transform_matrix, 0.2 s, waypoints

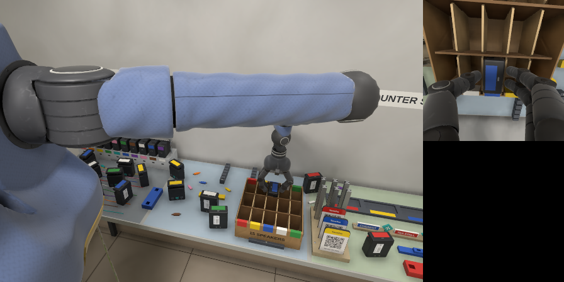R 583 -731 105, 0 1 -100, 24 97 1, 50, tips 0 -37 177, 15 35 179, -15 36 178. Base. Camera -378 -494 923, 86 4 -51, 4 -100 -1
matrix: -0.972 0.235 0.004 0.583 0.235 0.972 0.006 -0.731 -0.003 0.007 -1.000 0.105; gripper: 0.050; thumb: 0.000 -0.037 0.177; index: 0.015 0.035 0.179; middle: -0.015 0.036 0.178
base: 0.000 0.000 0.000

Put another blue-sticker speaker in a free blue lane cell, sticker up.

matrix: -0.972 0.235 0.004 0.582 0.235 0.972 0.006 -0.730 -0.003 0.007 -1.000 0.112; gripper: 0.051; thumb: 0.000 -0.038 0.177; index: 0.015 0.036 0.179; middle: -0.015 0.037 0.178
